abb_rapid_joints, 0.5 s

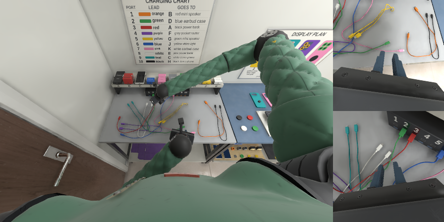R joints 88 33 -121 114 42 -48 70, 694 -22 884, 40 27 -88, 56 -83 0, 25. L joints 1 7 -62 136 -21 -94 31, 401 -152 945, 61 -28 -74, -41 -91 1, 21. Torso joints 801. Base. Head -9 54. Camera 132 -15 1550, 57 -9 -82, -16 -99 0
T_ROB_R: MoveAbsJ [87.8,32.8,-120.7,114.5,42.4,-48.0,70.1], vmax, fine, tool0;
T_ROB_R: g_MoveTo 25.0;
T_ROB_L: MoveAbsJ [1.1,7.5,-62.1,135.9,-20.8,-94.5,31.0], vmax, fine, tool0;
T_ROB_L: g_MoveTo 21.0;
Set_torso [801.4];
Set_base [0.0,0.0,0.0];
Set_head [-9.4,54.3];

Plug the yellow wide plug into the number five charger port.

T_ROB_R: MoveAbsJ [103.4,28.4,-142.7,115.8,62.2,-16.5,25.2], vmax, fine, tool0;
T_ROB_L: MoveAbsJ [1.0,7.7,-62.1,136.0,-20.7,-94.2,31.1], vmax, fine, tool0;
Set_torso [802.8];
